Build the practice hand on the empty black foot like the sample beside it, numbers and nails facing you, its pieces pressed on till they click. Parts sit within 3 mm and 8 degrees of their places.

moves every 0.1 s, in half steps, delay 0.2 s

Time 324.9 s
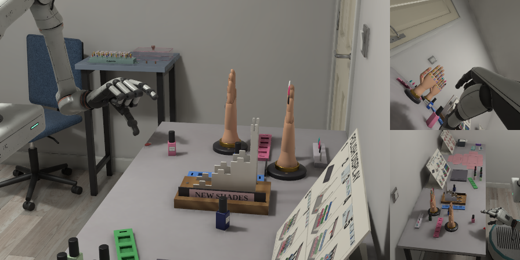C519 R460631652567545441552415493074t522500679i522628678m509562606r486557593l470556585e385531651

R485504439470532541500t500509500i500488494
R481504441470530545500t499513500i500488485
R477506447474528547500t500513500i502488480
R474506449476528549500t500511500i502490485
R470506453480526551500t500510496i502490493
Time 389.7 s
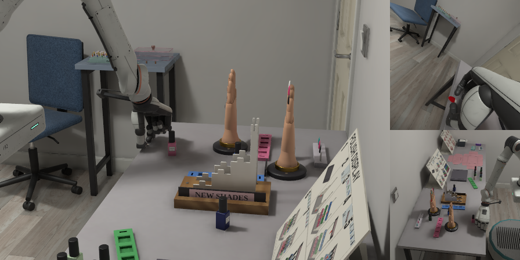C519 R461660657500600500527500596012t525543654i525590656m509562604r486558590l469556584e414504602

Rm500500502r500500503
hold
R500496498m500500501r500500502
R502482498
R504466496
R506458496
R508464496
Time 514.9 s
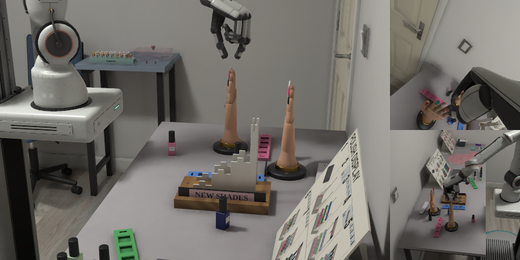C519 R532586657500600499599500483003t522548676i523582677m509562604r486557593l470556584e413477619

R511560525m500500502r500500501
R502544506
R498526494
R498510494
hold
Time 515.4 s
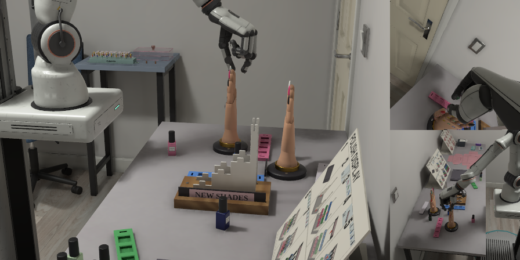C519 R535599664500600499599500484005t521548677i522585678m509562605r486557594l470556584e423479625

hold
hold
R500520496
R502540496
R500536496
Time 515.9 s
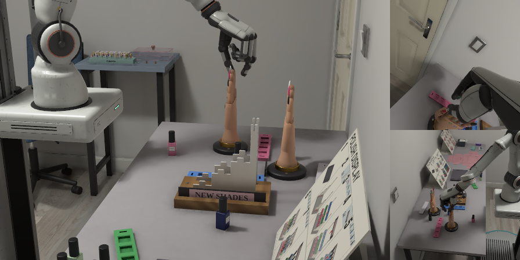C519 R535600664500600500599499484005t521548677i522585678m509562605r486557594l470556584e424479625

R500516498
R498512498
R498518498
R498524498
R498532496
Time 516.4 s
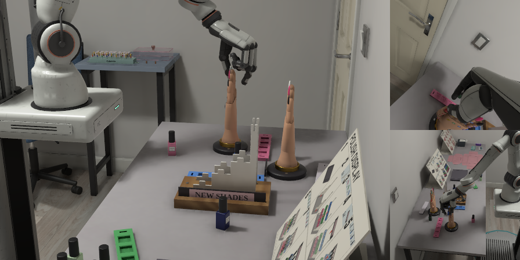C519 R535607664500600500599500484004t521548676i522585678m509562605r486557594l470556584e428480627

R498534494
Rt502497502
hold
Rt503496503
R500530492t503491503i500503500
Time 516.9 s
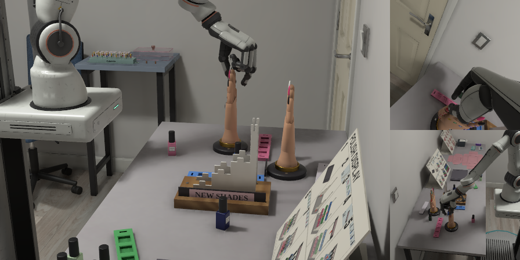C519 R535607664500600501599500484002t520551675i522585678m509562605r486557594l470556584e428480627

R500508492t503483503i499509500
R498486494t503475502i499514500
R492468502t502468501i499517500
R483452515500500498500t500481499i500514500
R466450534t499496499
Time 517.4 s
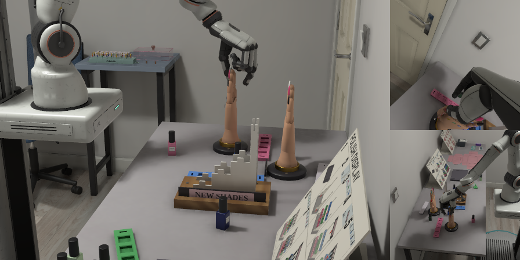C519 R535606664499600500599501483025t523532678i521596678m509562605r486557594l470556584e426480626

R452454550t498505499
R447458557
R449460555t499503500
R460466542
R473472527
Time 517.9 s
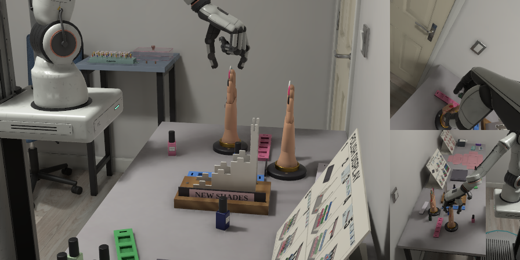C519 R523592677501600500599499483038t521525677i522607678m509562605r486557594l470556584e416478623

R487482513
R494490504
hold
hold
hold
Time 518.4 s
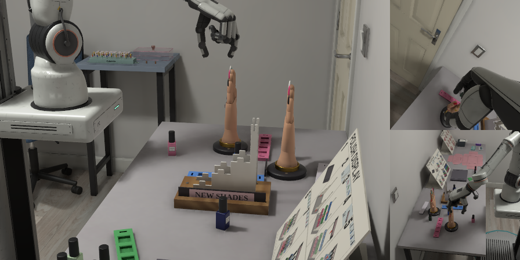C519 R520588681500600500599500483038t521525677i522607678m509562605r486557594l470556584e414478623

hold
hold
hold
hold
hold
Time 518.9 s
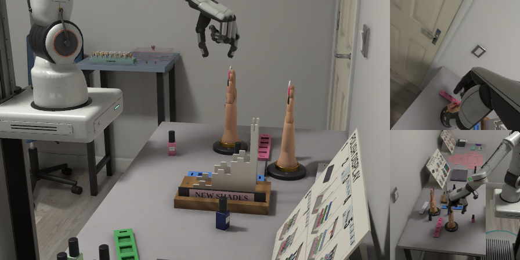C519 R520588681500600500599500483038t521525677i522607678m509562605r486557594l470556584e414478623

hold
hold
hold
hold
hold
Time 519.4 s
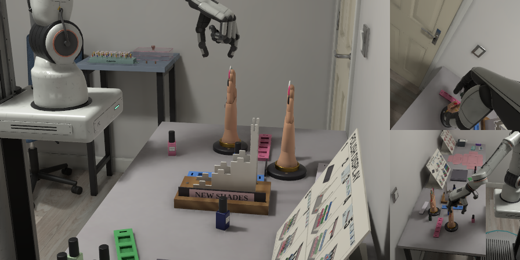C519 R520588681500600500599500483038t521525677i522607678m509562605r486557594l470556584e414478623

done
